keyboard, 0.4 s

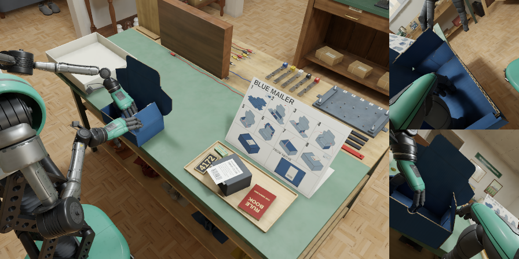R -272 930 909, 35 86 36, 62 -50 61, 96, tips 15 -12 123, 20 105 124, 4 107 125, -13 107 122, -28 104 102. L -324 1010 1083, 1 100 0, -72 1 69, 59, tips 14 -10 124, 21 -84 125, 5 -83 125, -13 -85 121, -28 -87 109. Base. Camera 1847, 0 71 71, 100 0 0

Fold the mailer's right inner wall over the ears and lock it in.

R> a1 r1 w1 index 2 1 0 L> x1 thumb 2 0 1 index 1 0 1 middle -1 -1 0
